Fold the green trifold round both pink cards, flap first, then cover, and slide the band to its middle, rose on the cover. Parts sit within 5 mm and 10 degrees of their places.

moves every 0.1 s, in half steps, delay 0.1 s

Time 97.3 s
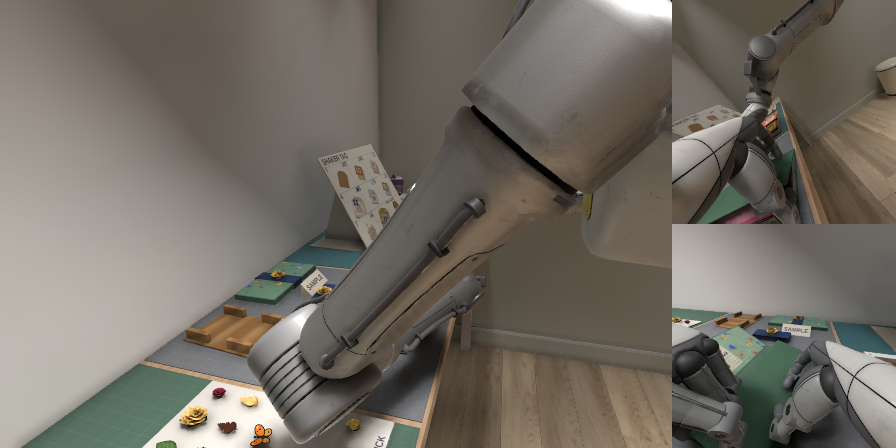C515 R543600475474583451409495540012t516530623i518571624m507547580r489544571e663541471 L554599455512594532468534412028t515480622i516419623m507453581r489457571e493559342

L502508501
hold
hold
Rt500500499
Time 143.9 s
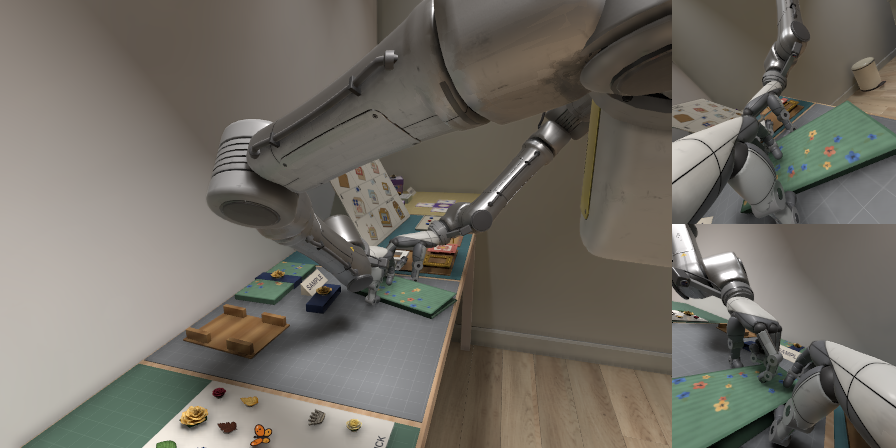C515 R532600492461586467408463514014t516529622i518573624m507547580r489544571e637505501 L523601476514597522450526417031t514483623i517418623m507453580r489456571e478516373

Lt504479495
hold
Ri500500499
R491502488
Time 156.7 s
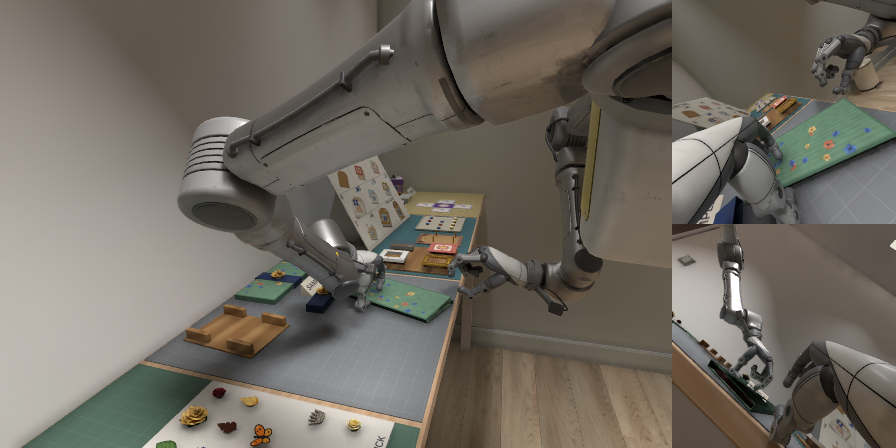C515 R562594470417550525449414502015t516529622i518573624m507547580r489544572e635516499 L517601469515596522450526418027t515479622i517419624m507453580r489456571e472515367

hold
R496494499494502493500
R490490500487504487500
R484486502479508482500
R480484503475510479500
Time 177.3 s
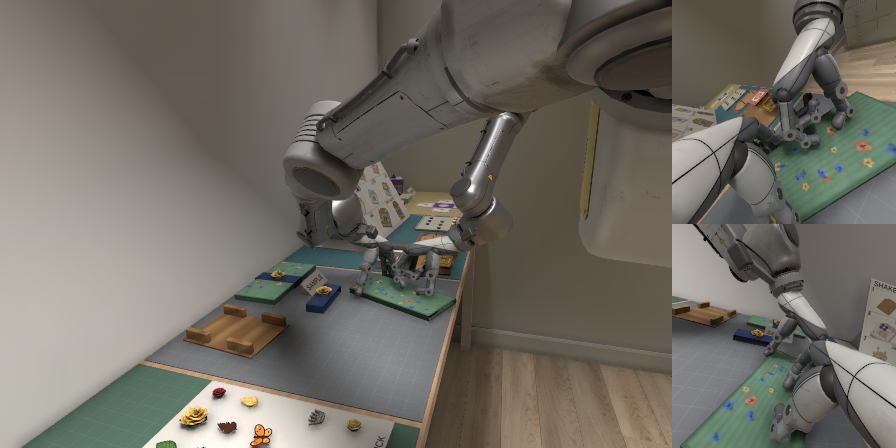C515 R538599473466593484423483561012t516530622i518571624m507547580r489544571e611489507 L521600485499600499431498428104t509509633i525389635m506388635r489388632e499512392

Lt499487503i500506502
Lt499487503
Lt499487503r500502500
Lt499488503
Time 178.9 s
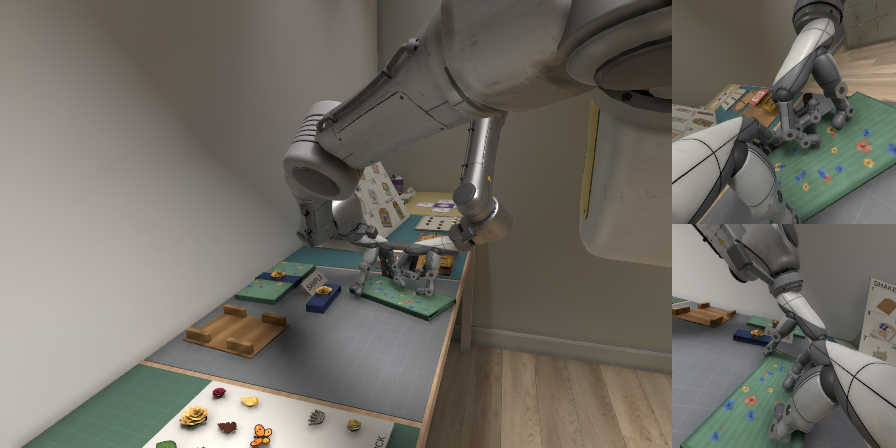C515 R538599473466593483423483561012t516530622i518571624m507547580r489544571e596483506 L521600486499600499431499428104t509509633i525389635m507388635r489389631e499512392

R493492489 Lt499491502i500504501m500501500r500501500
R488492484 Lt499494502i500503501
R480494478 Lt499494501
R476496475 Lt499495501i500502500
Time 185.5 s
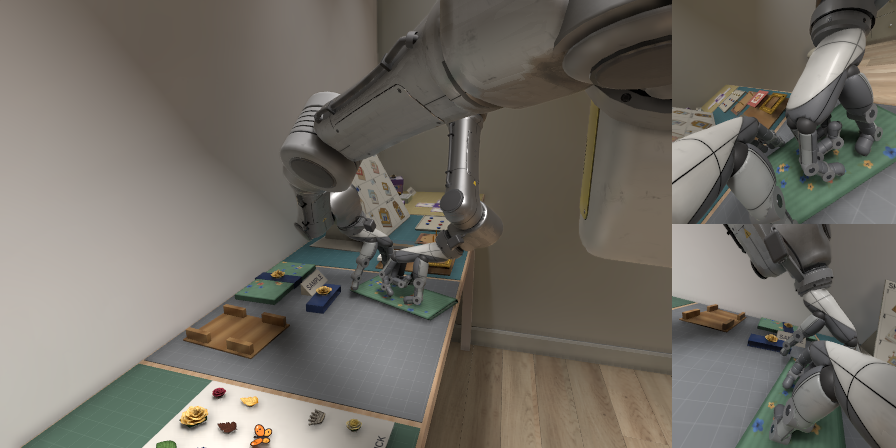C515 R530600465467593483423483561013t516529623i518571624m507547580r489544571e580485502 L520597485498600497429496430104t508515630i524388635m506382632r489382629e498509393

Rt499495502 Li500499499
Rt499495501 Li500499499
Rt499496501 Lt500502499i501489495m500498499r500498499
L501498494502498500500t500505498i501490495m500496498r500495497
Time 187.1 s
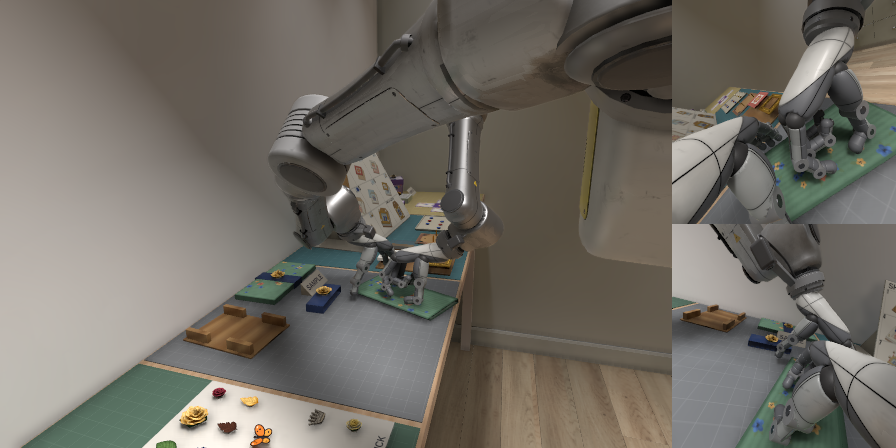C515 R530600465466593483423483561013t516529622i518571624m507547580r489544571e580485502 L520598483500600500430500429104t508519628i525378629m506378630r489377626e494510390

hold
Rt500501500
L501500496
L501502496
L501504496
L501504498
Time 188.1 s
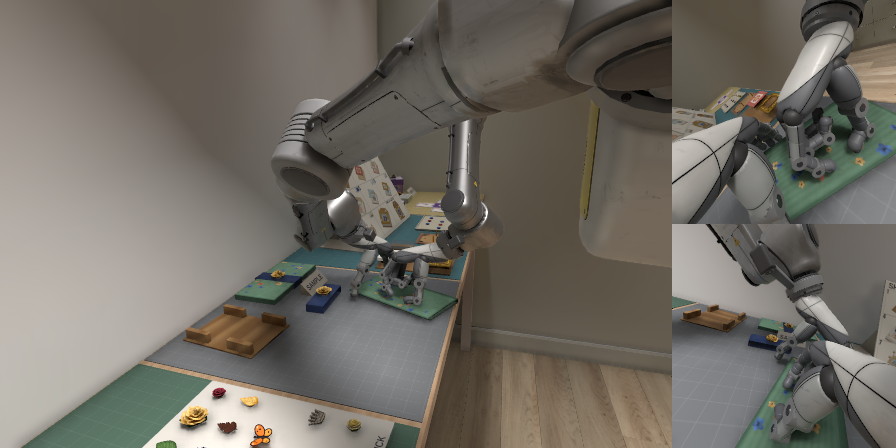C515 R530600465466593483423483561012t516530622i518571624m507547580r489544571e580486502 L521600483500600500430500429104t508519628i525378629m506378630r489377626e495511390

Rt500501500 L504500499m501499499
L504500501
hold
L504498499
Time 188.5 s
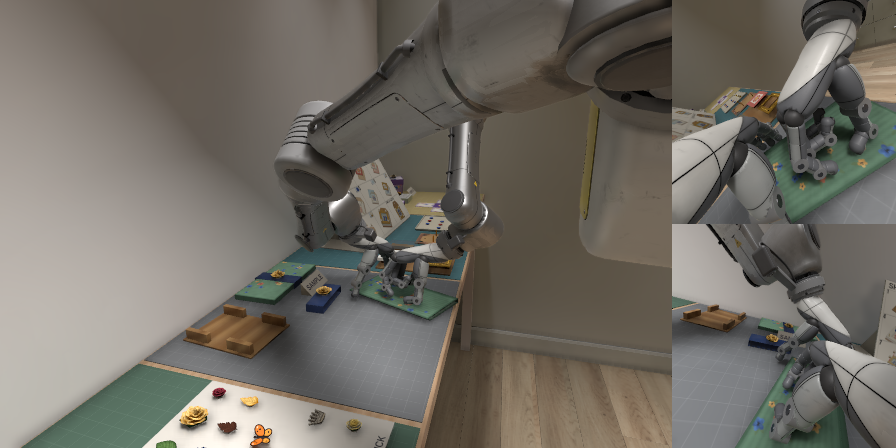C515 R530600465466593483423483561012t516531622i518571624m507547580r489544571e580486502 L521600484500600500429500429104t508519628i525378629m507377629r489377626e496512391

L504498499m500500501
hold
L503500497
Lm499501500
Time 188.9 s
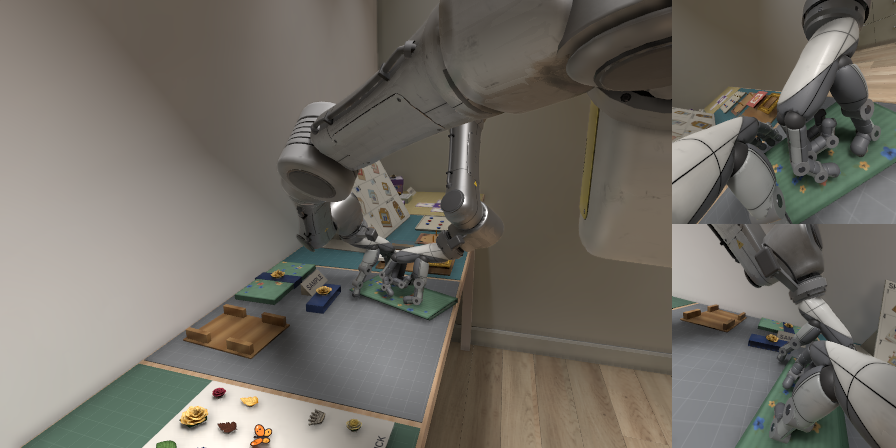C515 R530600465466593483423483561011t516531622i518571624m507547580r489544571e580486502 L522600484500600500429500429104t508519628i525378629m507377630r489377626e497512391

L503498497
Rt500499500 L501498498
L501498498
hold
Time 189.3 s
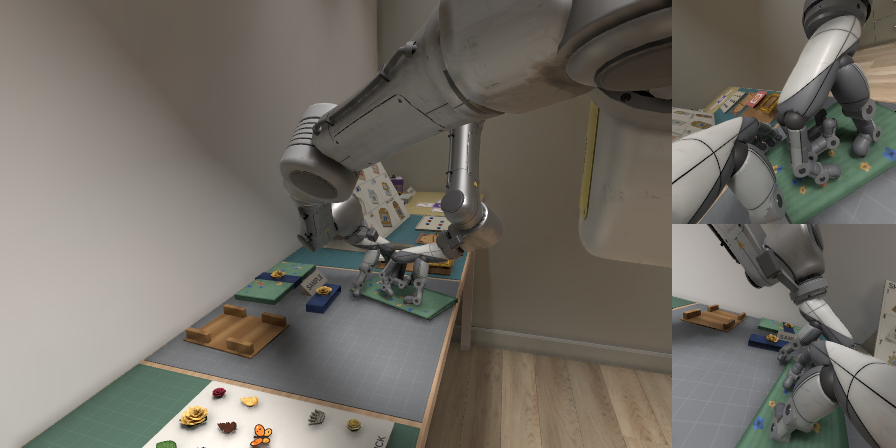C515 R530600465466593483423483561012t516531622i518571624m507547580r489544571e580486502 L522600485500600500430500429104t508519628i525378629m506378630r489377626e498513391

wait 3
L501492496
L501486496
L498486492
Rt500499501 L493488489
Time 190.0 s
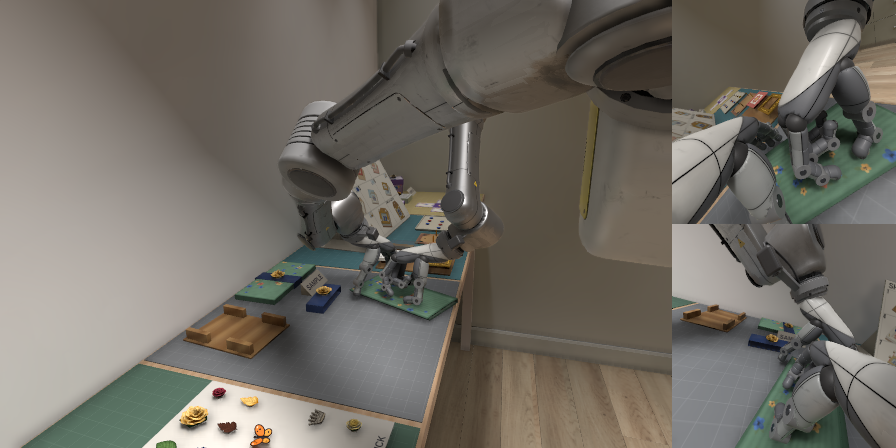C515 R530600465466593483423483561012t516531622i518571624m507547580r489544571e580486502 L522599484500600500429500429104t508519628i525378629m506378630r489377626e497512391

L491492488
L491498488
L496502491
L497504495
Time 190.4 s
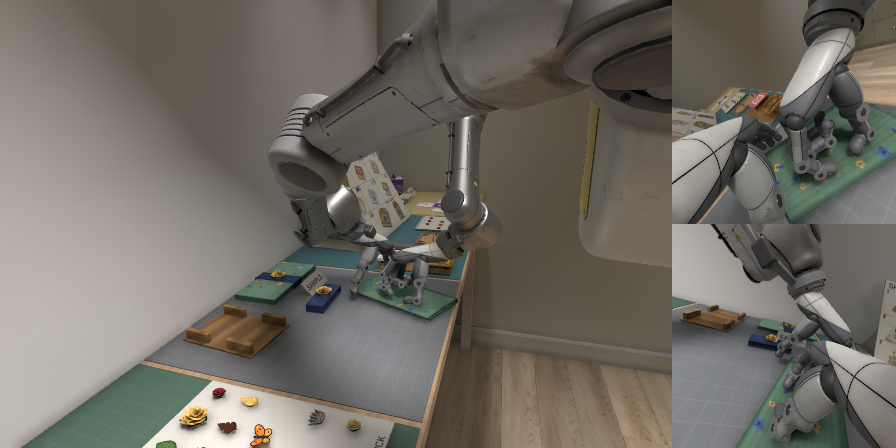C515 R530600465466593483423483561012t516531622i518571624m507547580r489544571e580486502 L520598483500600500430500429104t508519628i525378629m506378630r489377626e494510390

L499504496
L501504496
hold
L501504496m501500500
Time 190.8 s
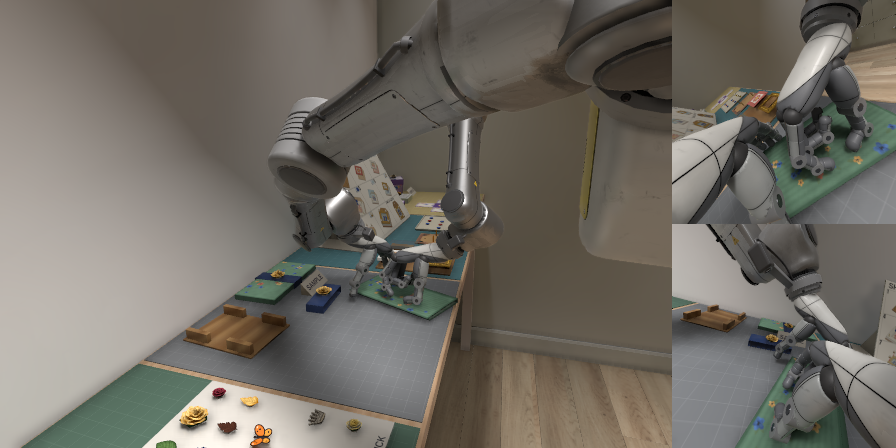C515 R530600465466593483423483561012t516531622i518571624m507547580r489544571e580486502 L520599483500600500430500429104t508519628i525378629m506378630r489377626e494511390

hold
hold
hold
Rt500498500 L501502496m500501501
L501504498499500502500
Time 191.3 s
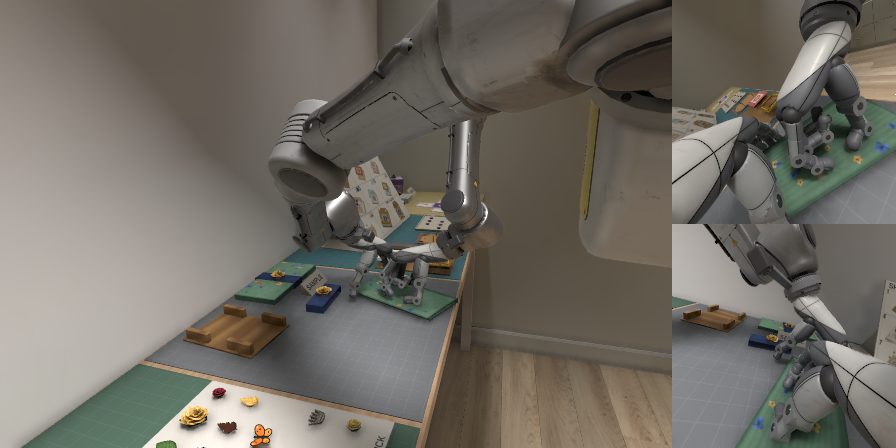C515 R530600465466593483423483561011t516531622i518571624m507547580r489544571e580486502 L520600483501600500430501429104t508519628i525378629m506377629r489377626e494512390

L503506497
L503508497497500503500i499500500
Lm500501502
L503506497
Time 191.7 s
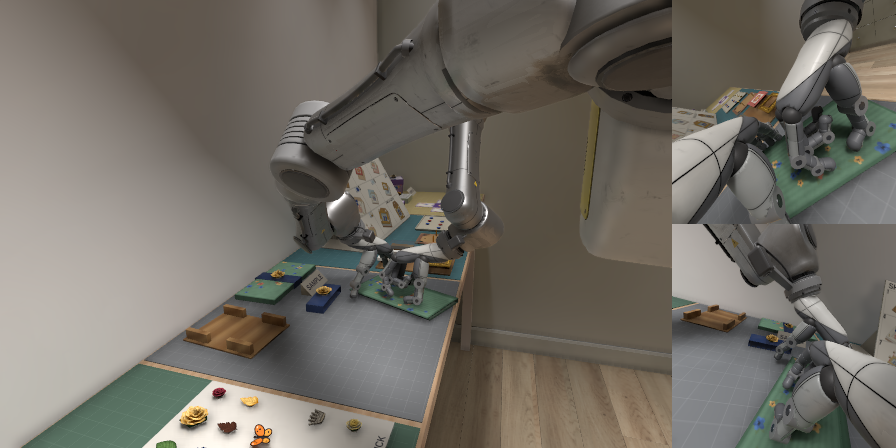C515 R530600465466593483423483561012t516530622i518571624m507547580r489544571e580486502 L520600483501600501430501429104t508519628i525377629m507377629r489377626e495512390

Rt500499501 L503506497m500503502
L504506499i499502501
L504506499
L503506497i500502501m500504502
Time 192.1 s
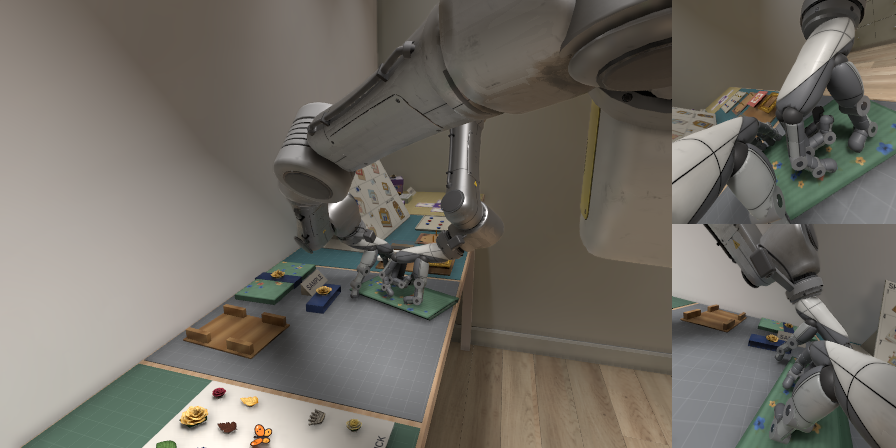C515 R530600465466593483423483561012t516530622i518571624m507547580r489544571e580486502 L521600484501600500430501429104t508520628i525377629m507376629r489377626e496513390

L503506497
L503506497
hold
L503506497
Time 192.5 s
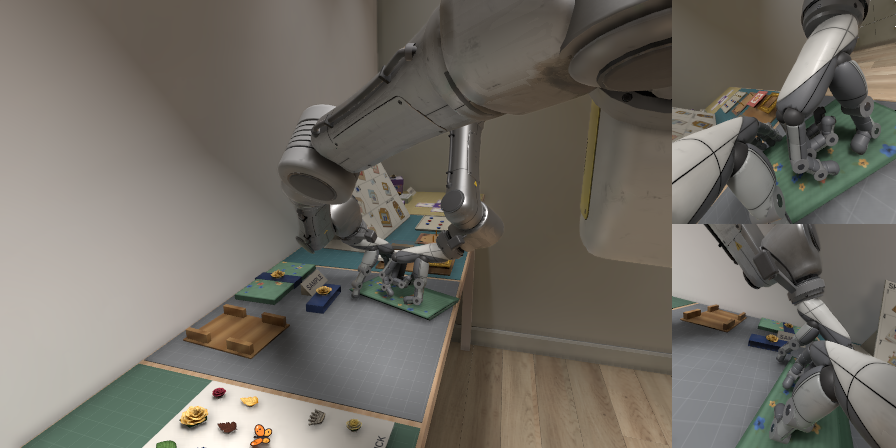C515 R530600465466593483423483561012t516530622i518571624m507547580r489544571e580486502 L521600484500600501430501429104t508519628i525379630m507378630r489377626e497513391

Lm499503501
L503506495
Li499499499
Lm499501501
hold
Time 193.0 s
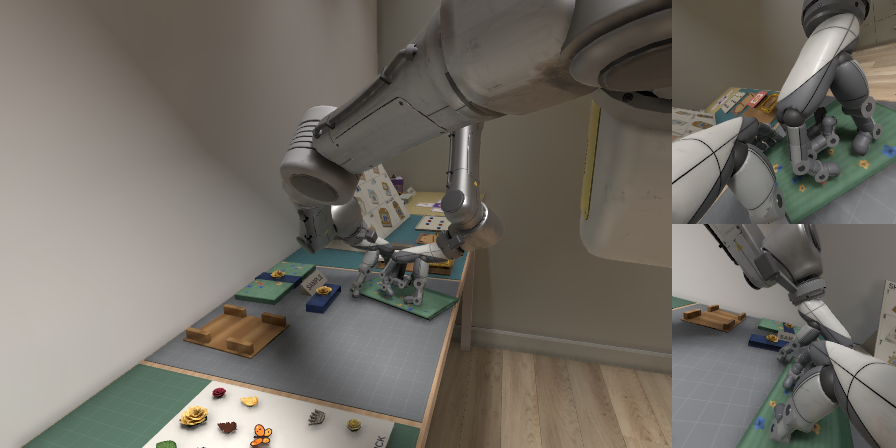C515 R530600465466593483423483561012t516530622i518571624m507547580r489544571e580486502 L522601484501600501430501429104t508519628i525379630m507379630r489377626e498514391

R502496500
R502494501 Li500499500
R508494506 Lm499500501
R515496511
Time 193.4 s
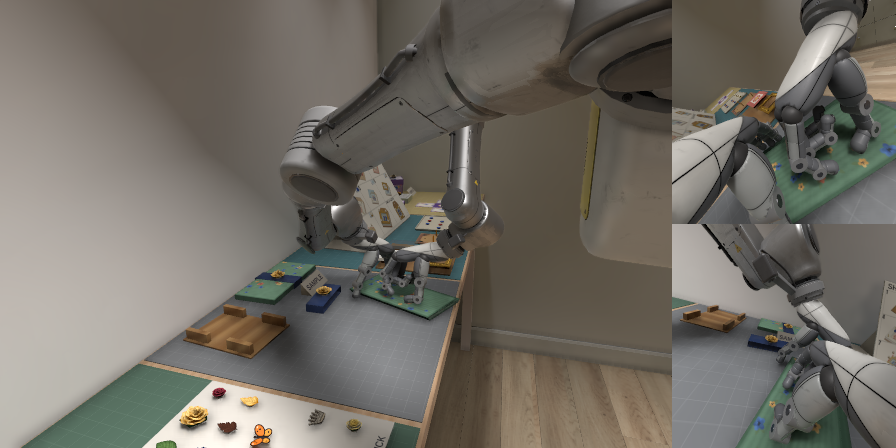C515 R530599465466593483423483561012t516530623i518571624m507547580r489544571e581485502 L522601484501600501430501429104t508519628i524378629m507378630r489377626e498514391

R520498516 Li501500500
R521498520
R523498521t500500499e539496509 Lm498500502
R523498521e554500512
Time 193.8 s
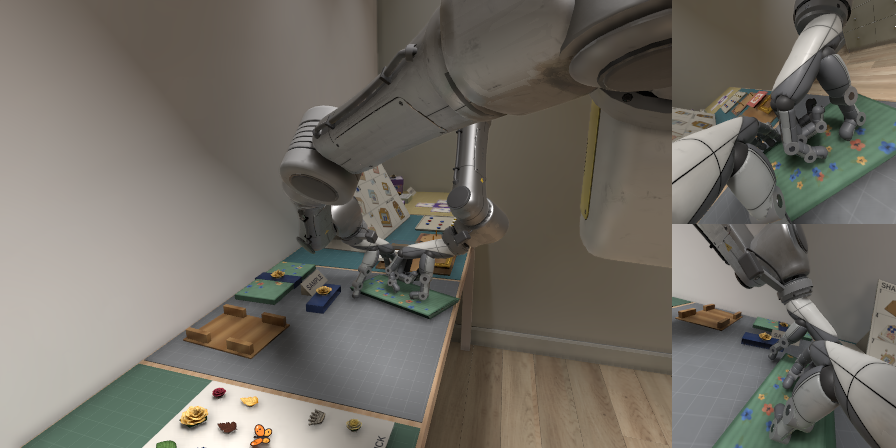C515 R534599469466593483423483561012t516530623i518571624m507547580r489544571e585484503 L522601484500600501430501429104t508519628i525378629m507378630r489377626e498514391

R523500521e547500509
R521500520 Lm499501501
R518498516
R515498513t500499501 Lm499501500
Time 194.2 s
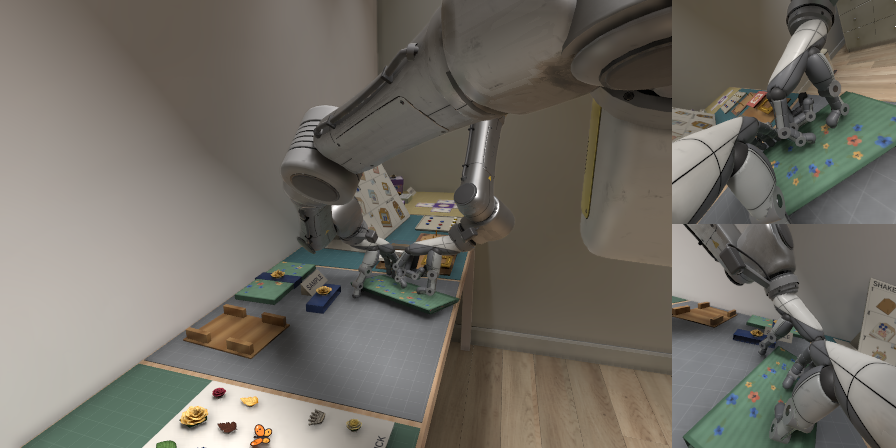C515 R539599474466593483423483561012t517531621i518571624m507547580r489544571e595483506 L522601484500600501430501429104t508519628i525378629m506377630r489377626e498514391

R510500508
hold
L501500496m499502501
L501496496
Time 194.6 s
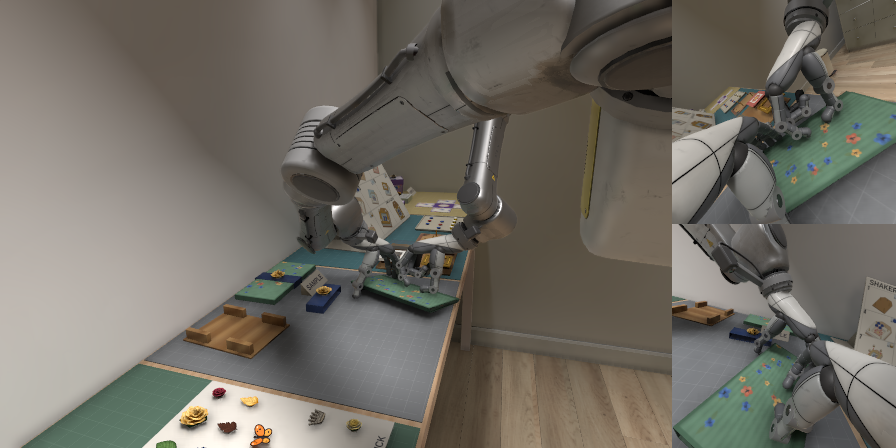C515 R541599475466593483423483561012t516531622i518571624m507547580r489544571e598482506 L522601484500600500430500429104t508519628i525378629m506377630r489377626e498514391

L501494496499500502500m500502501
L501494494500500500500
L501494494
L501494494
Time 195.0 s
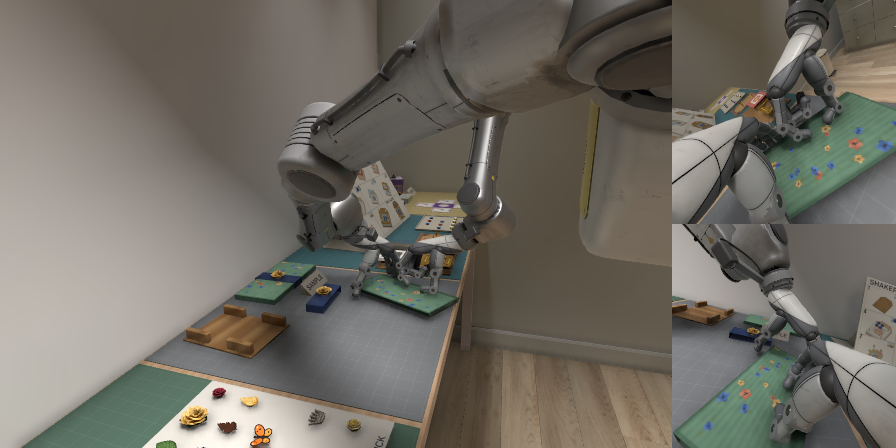C515 R541599475466593483423483561012t516530622i518571624m507547580r489544571e598482506 L522600484500600500429501429104t508519628i525378629m506379630r489377626e497512391

L501492494
L499492496
L499492496m501499499
L501492496
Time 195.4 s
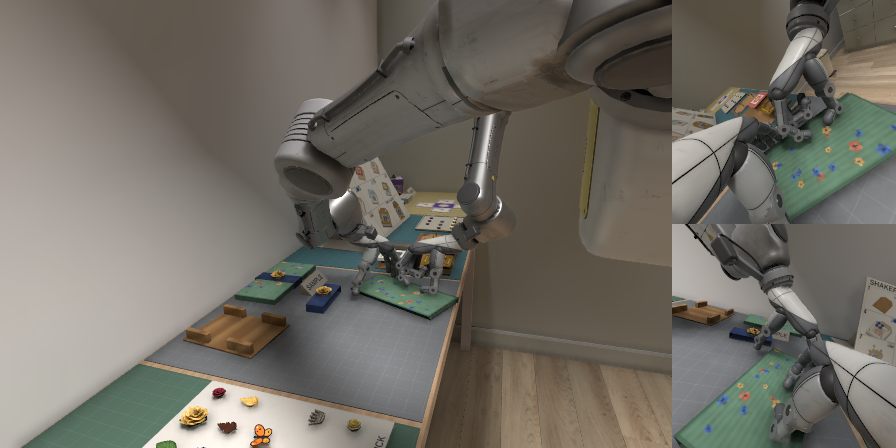C515 R541599475466593483423483561012t516530622i518571624m507547580r489544571e598482506 L521599484500600500430500429104t508519628i525378629m506379631r489377626e496511391

hold
Lm500499500
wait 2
L502498501
L505498505
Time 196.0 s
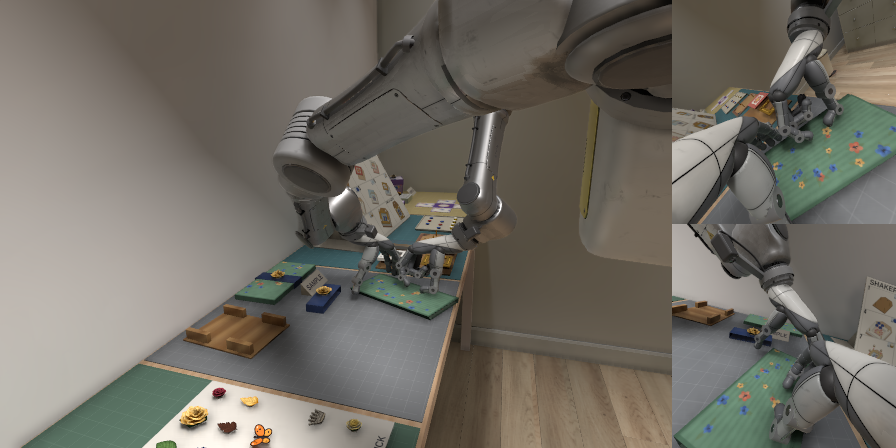C515 R541599475466593483423483561012t516530622i518571624m507547580r489544571e598482506 L521598484500600500430500429104t508519628i525378629m507377630r489377626e496511391

L506498509
L504498509502500500500
L505502505
L502506500
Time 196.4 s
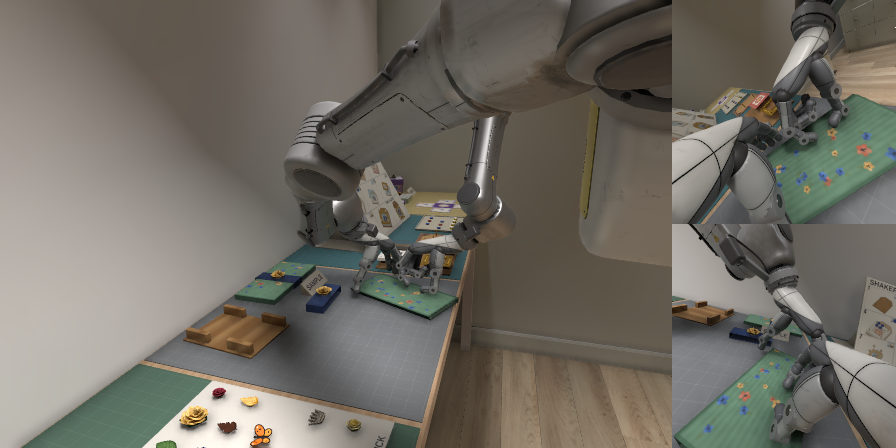C515 R541599475466593483423483561012t516530622i518571624m507547580r489544571e598482506 L522598487501600500429500429104t508519628i525378629m507377630r489377626e499513392

L501508498
L501508498
L501506496
L501504496
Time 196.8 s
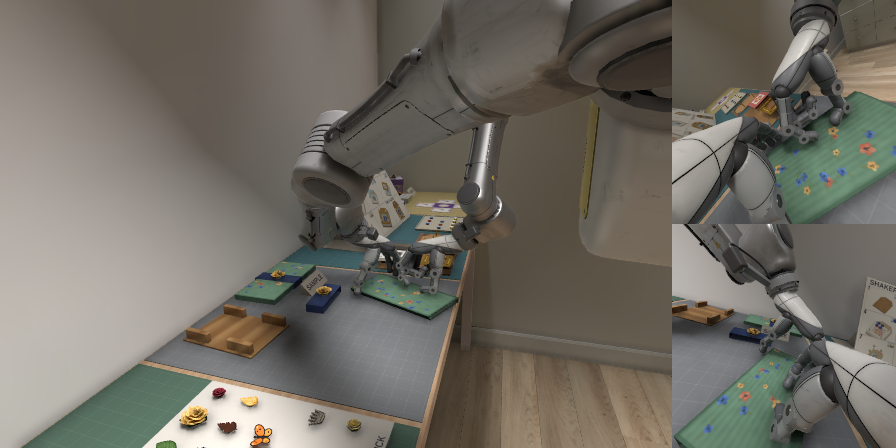C515 R541599475466593483423483561012t516530622i518571624m507547580r489544571e598482506 L522600487501600500429501429104t508519628i525378629m507377630r489377626e502515393

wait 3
Lt500499500i500502501m500502501r500502501
hold
Lt500498502i500503502m500503502r500503502
L501494496t500496501i500501500m500501500
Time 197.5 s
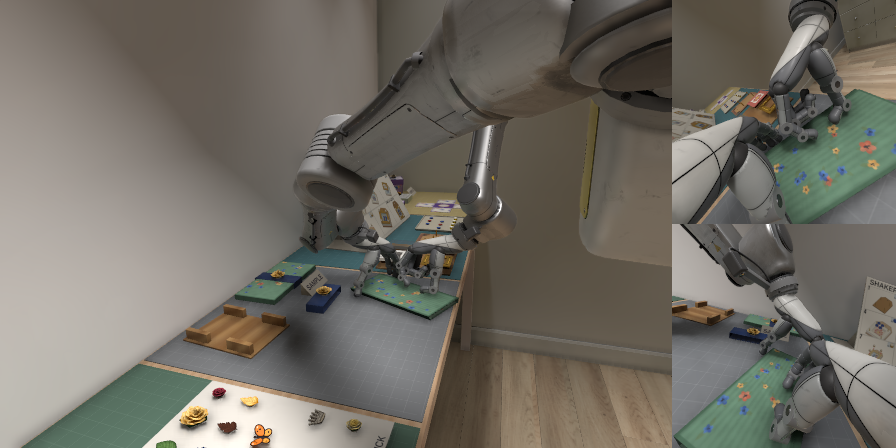C515 R541599475466593483423483561012t516530622i518571624m507547580r489544571e598482506 L522601487501600501429501429104t508518628i525379630m507379631r489378626e503516393

Lt500499501i500500501m500501501r500501501
Lt500499500i500500501
Li500501500m500501501r500502501
L503496493t500499500i500504501
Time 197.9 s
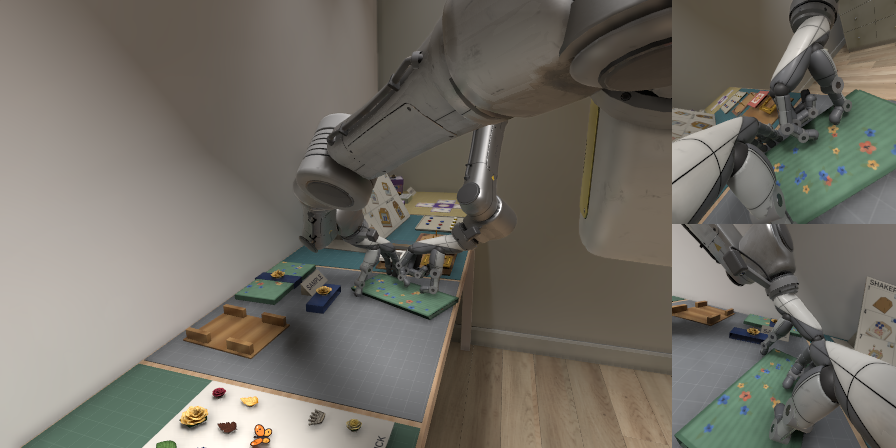C515 R541599475466593483423483561012t516530622i518571624m507547580r489544571e598482506 L522601487501600501429501429104t508517629i525380631m507380632r489380628e503516393

Lt500495502i500505502m500502501r500503502
L501494496t500500501i500500501r500501501
Lt500501500i500498499m500504502r500503502
L501496498t500497500i500501500m500501500r500504502
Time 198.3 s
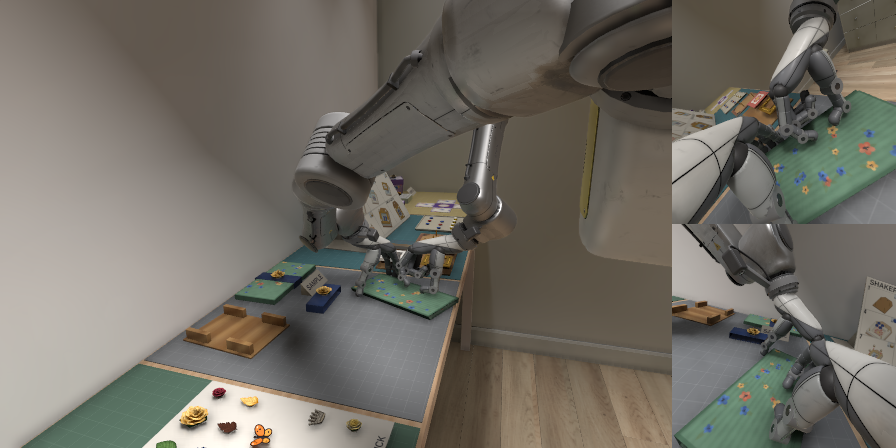C515 R541599475466593483423483561012t516530622i518571624m507547580r489544571e598482506 L523601487501600500429501429104t508515630i525383632m507382633r489383629e502516393

L501496498t500489503i499507502m500504501r500505501
L503494495t500484504i499509503m500505501r500504501
Lt500486503
L501496496t499489502
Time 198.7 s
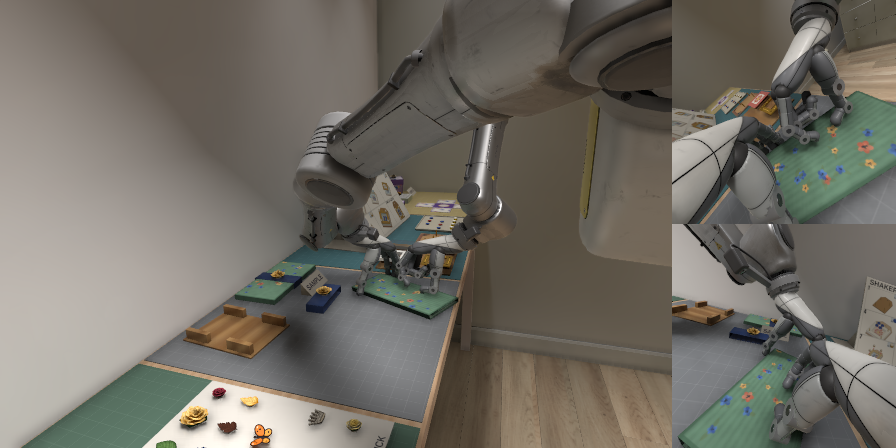C515 R541599475466593483423483561012t516530622i518571624m507547580r489544571e598482506 L523600488501600501429501429104t509512631i525386633m507385634r489386631e502515393

Lt498492501i500505501m500503500r500504501
Lt498492502i500506502
Lt498492502i500505502
Rt500501500 Lt498491502
Lt498487503i500507503m500505502
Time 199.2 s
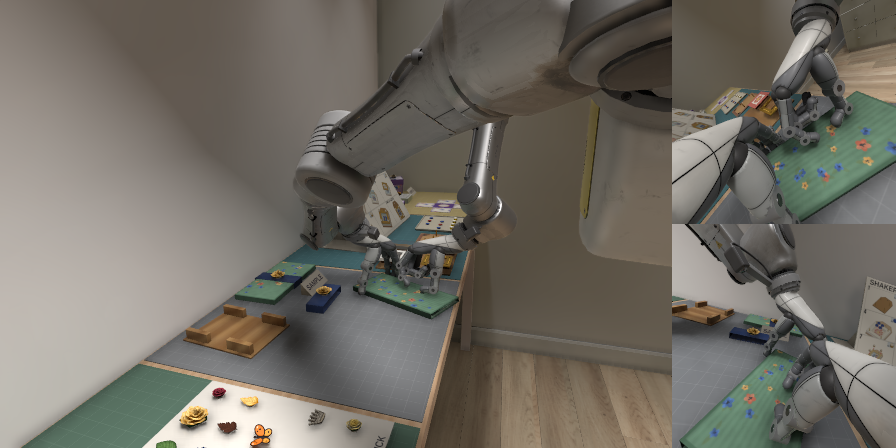C515 R541599475466593483423483561012t516530622i518571624m507547580r489544571e598482506 L523600488500600500429501429104t509509632i525388634m507387634r489388631e502515393

Lt498488503
Lt498485503i500510502m500508501
Lt498484503m500508500
Lt498484503i500509502
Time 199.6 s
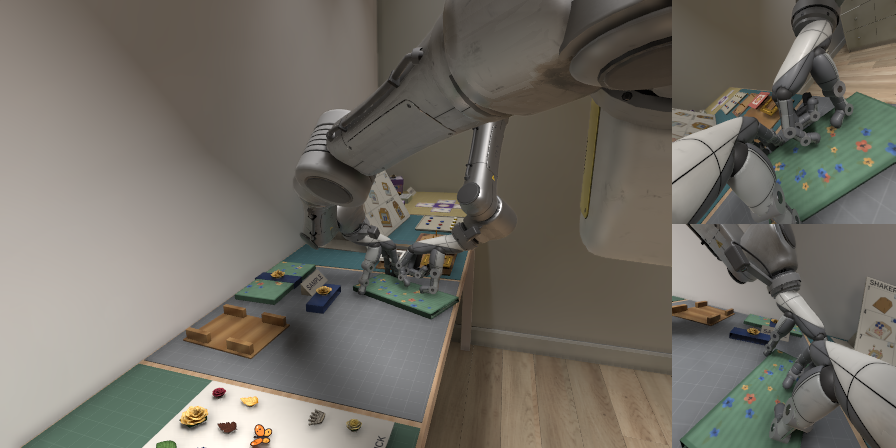C515 R541599475466593483423483561012t516531622i518571624m507547580r489544571e598482506 L523600488500600500430500429104t509509633i525389635m507389635r489389632e502515393

Lt498484503i500508502
Lt498485503i500507502m500505501
R499492496 Lt498486503
R497486495500498500500 Lt498486503
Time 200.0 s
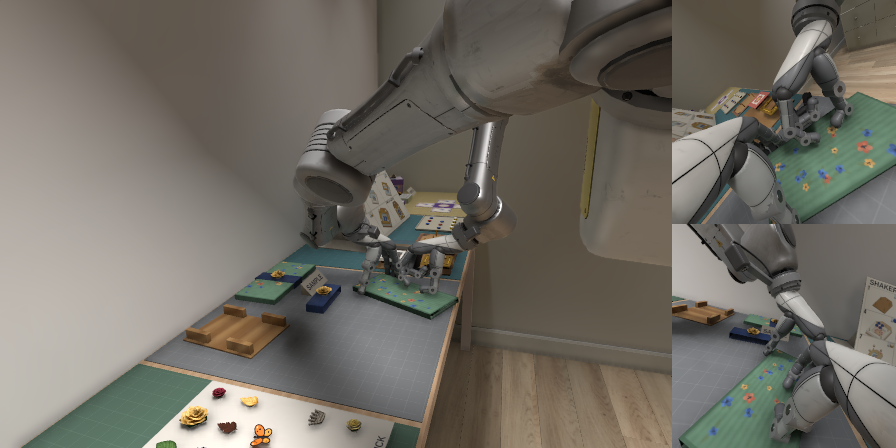C515 R541599475466593483423483561012t516531622i518571624m507547580r489544571e598482506 L523600488500600500430500429104t509510633i525390635m507389635r489389632e502515393

R491486486502494500500 L501500494t498484503m500506501
R481492472504490499500 L500500492t498484503
R475496463503488497500 L497500486t498484503
R472498461503486497500 L496500482t497484503i499508502
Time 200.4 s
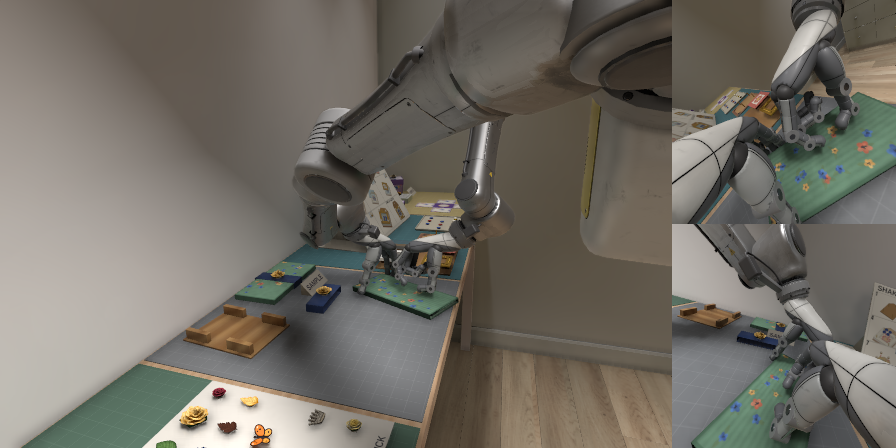C515 R538597471468593483420482557012t516531622i518571624m507547580r489544571e595481506 L523600487500600500430500429104t509509633i525390635m507389635r489389632e502514393

R472498461503486497500 L495500481t497484503r500503501
R473498463504486499500 L497500480t497484503e485512489
R473498463504486499500 L498500482t497484503
R472498461503486497500 L498500482t497484503i500507502r500502500
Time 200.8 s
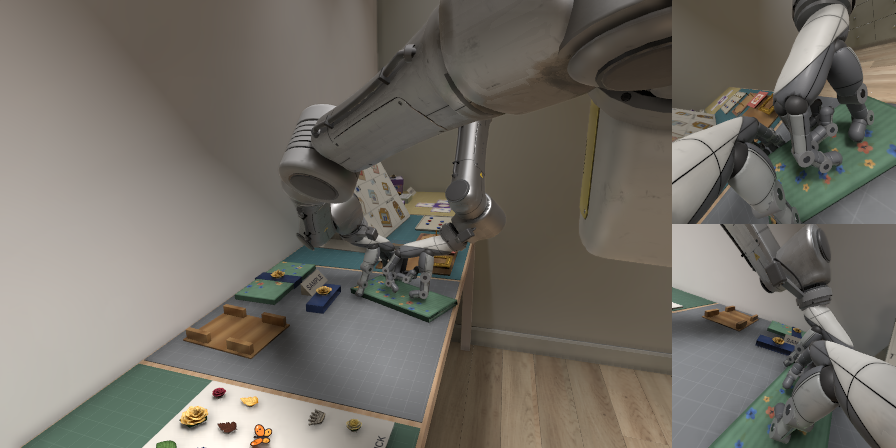C515 R532597464471594483414482548012t516531622i518571624m507547580r489544571e587481504 L522600484500600500429500429104t509510633i525390635m507389636r489389632e497513391

R475500465503488497500 L496500484t497484503
R478500468502490500500 L497500486t497484503
R484502477502492500500 Lt497484503
R493504489 L501500494t497484503r500503501
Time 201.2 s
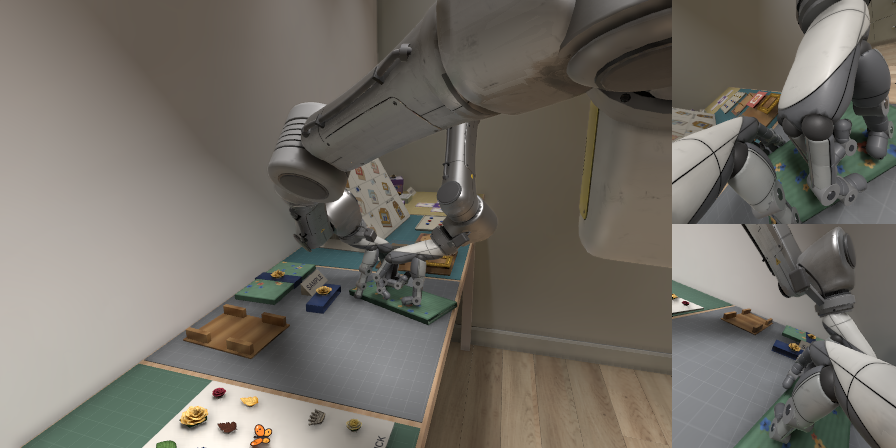C515 R527598457474595482410483540012t516531622i518571624m507547580r489544571e579482501 L521600482500600500429500429104t509510633i525390635m507389636r489389632e494512389

R499506496 Lt497484503
R501504498 Lt497484503
R501502498 Lt497484503r500502500
R501502498 Lt497484502
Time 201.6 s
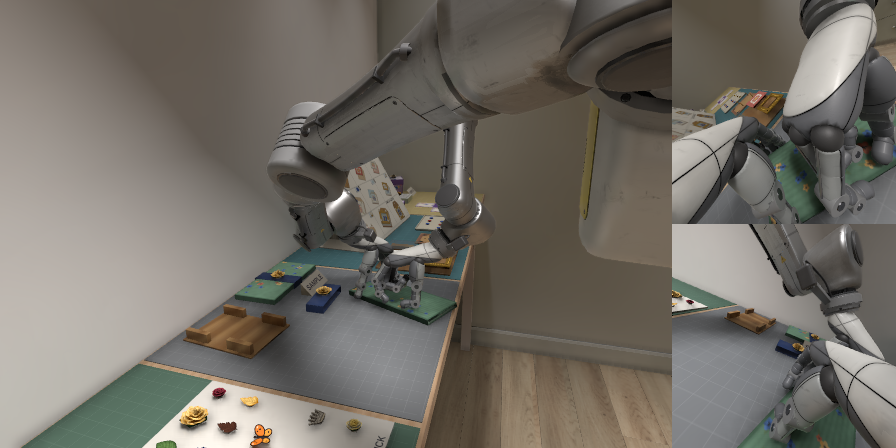C515 R527599456474595482410483539012t516531622i518571624m507547580r489544571e577483501 L521600482500600500429500429104t509510633i525390636m507389636r489390632e494512389

R502504500 Lt497484502
R502504500 Lt496484502r500503501
R502504500t500499500 Lt496484503
R502506501 Lt496484503
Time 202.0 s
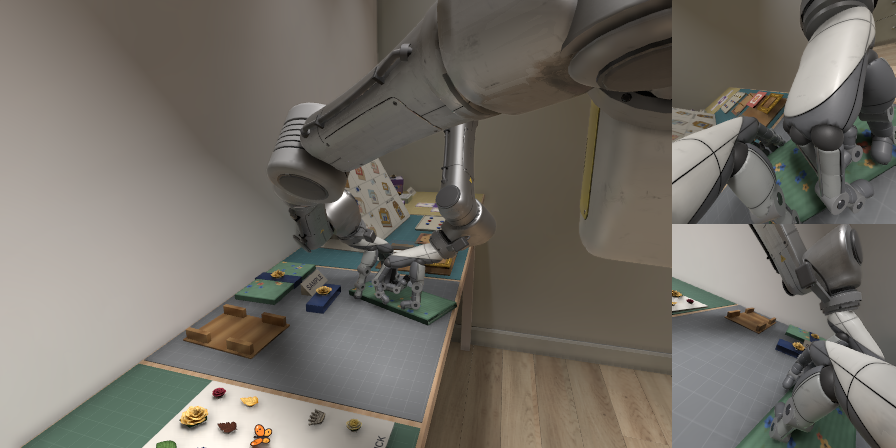C515 R527599456474595482410483539011t517532622i518571624m507547580r489544571e577484501 L521600482500600500429501429104t509509633i525390635m507389636r489389632e494512389

R502508501 Lt496484503
R502508501 Lt496484502i500506501
R502508501t499497502 Lt496485502
Lt496485502
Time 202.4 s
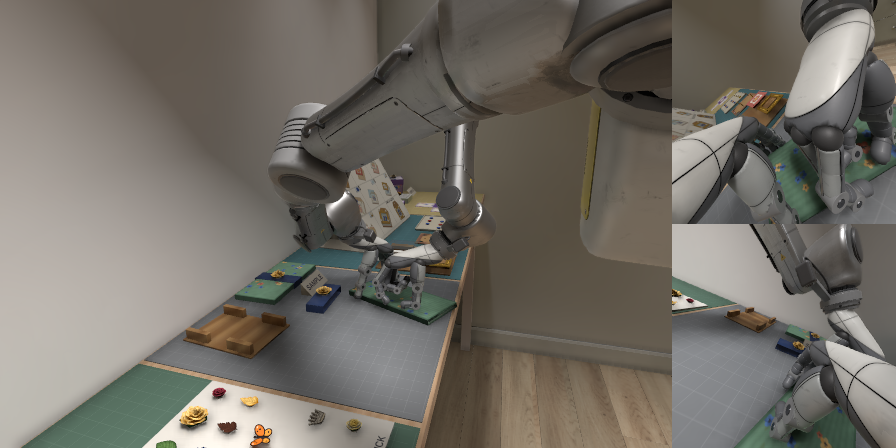C515 R527600456474595482410483539010t517532620i518571624m507547580r489544571e577484501 L521600482500600500429500429104t509509633i525390635m507389636r489390632e494512389

R503510503 Lt496484503
Rt499496503 L503500497t496485503
Lt496486503
R503508503t499495504 L504500499t496485503m500506500
R505508505t499494504 L504500499t496484503r500502500
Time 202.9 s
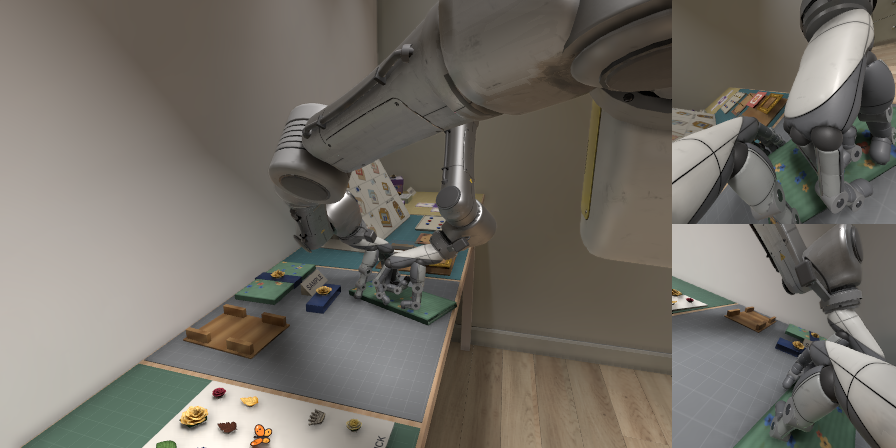C515 R528600457474595482410483539009t517533620i518571624m507547580r489544571e578484501 L521600482500600501429500429104t509510633i525390635m507390636r489390632e494513389

Rt499493504 L504500499t496484503
Lt496484503
R503510503t498492504 Lt496484503r500503501
Lt496484503
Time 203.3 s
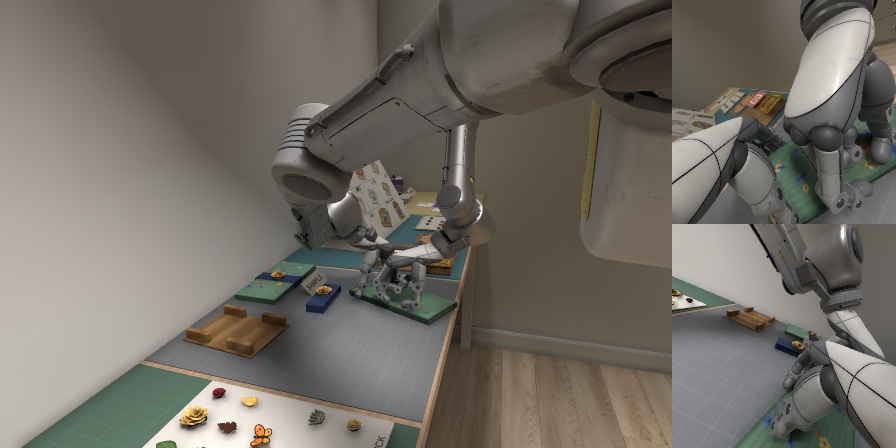C515 R528600457474595482410483539010t517533621i518571624m507547580r489544571e578484501 L521600482500600500429500429104t509510633i525390635m507390635r489390632e495513390

Rt498491504 Lt496484503
Lt495484503r500502500
Lt495484503
Rt498491504 L503500497t495484503
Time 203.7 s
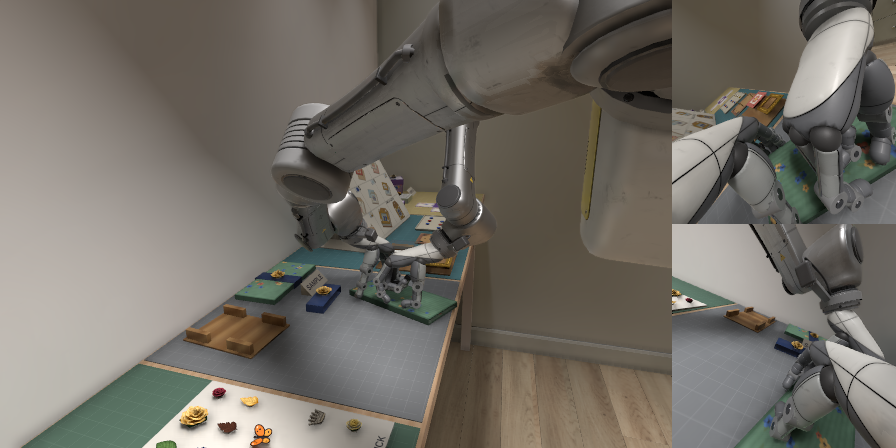C515 R528599457475595482410483539010t517532622i518571624m507547580r489544571e578483501 L521600482500600500429500429104t509510633i525390635m507390635r489390632e495513390

Rt498490504 Lt497490502i500504501m500504500
L504500499t499498500i500501500m500501500r500501500
R504512501 L504500499t500501500i500499500m500499500r500499500
Rt498490503 L504498499
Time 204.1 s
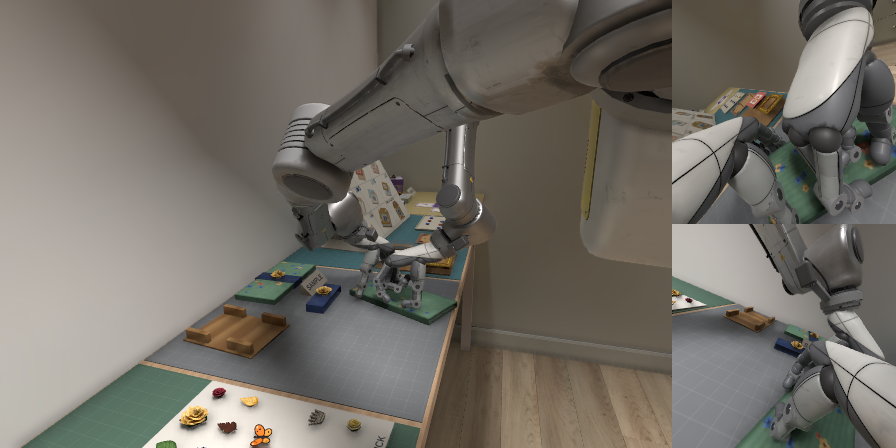C515 R528599457475595482410483539011t517532622i518571624m507547580r489544571e578483501 L521600483500600500429500429104t509511633i525390635m507390635r489390632e495513390

L504498499i500499500m500499500r500499500
Rt498489503 Lt500499500
Lt500501499i500498500m500498500r500498499
hold
